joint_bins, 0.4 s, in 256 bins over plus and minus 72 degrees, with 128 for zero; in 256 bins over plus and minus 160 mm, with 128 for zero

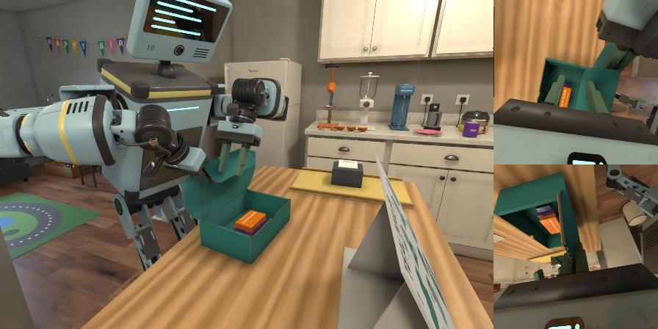R joints 112 62 -90 116 121 -62 130, 422 -165 1035, -8 65 -75, -99 -12 0, 3. L joints 110 5 -77 84 91 -78 -5, 482 -123 1064, 3 -43 -90, -99 -12 2, 40. Torso joints 450. Base. Camera 892 -590 1274, -58 76 -30, 80 60 -1

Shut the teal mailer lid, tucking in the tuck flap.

128 128 128 128 128 128 128 0 136 130 135 127 135 119 128 93 128 128 128 128
